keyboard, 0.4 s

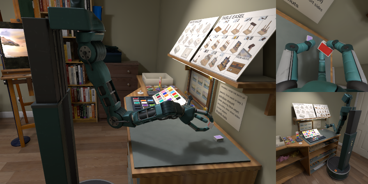R 359 416 767, 93 38 -5, 0 -14 -99, 34, tips 0 -30 152, 20 12 154, -20 11 153. Base. Camera 1361, 1 32 95, 100 -3 0

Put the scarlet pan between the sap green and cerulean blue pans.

> a29 r13 w61 k26 q15 l7 x14
